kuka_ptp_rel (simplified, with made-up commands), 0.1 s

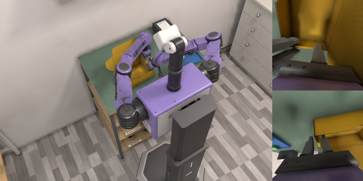R joints 77 52 82 125 -114 -86 106, 486 -141 65, 53 2 -85, -4 100 0, 28. L joints 87 -19 77 39 -60 -92 -2, 560 -135 80, 11 0 -99, 99 4 11, 0. Torso joints 742. Base. Camera -555 497 1475, 53 -26 -81, -51 -86 -6

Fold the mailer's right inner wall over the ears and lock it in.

R: PTP_REL {A1 1.87, A2 2.25, A3 0.86, A4 2.23, A5 2.94, A6 -1.01, A7 -0.53}
L: PTP_REL {A1 2.11, A2 4.53, A3 1.08, A4 7.49, A5 0.71, A6 -1.29, A7 3.27}
SET_torso({t1 1.5})
